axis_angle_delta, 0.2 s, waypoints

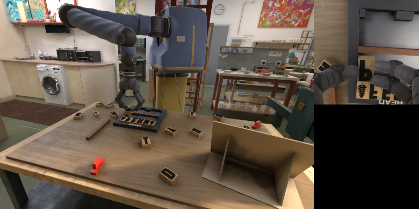R 554 -478 942, -1 -1 -100, 47 88 -1, 24, tips 0 -25 159, 15 21 160, -15 21 160. Base. Camera 1319 -522 1266, -90 23 -36, 24 97 3

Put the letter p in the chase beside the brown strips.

position: 0.0 0.0 -1.1; rotation: -0.92 0.32 0.22 0.1; gripper: 0.9; thumb: 0.0 1.2 -0.6; index: 0.0 -0.9 -0.4; middle: 0.0 -0.8 -0.4
base: 0.0 0.0 0.0
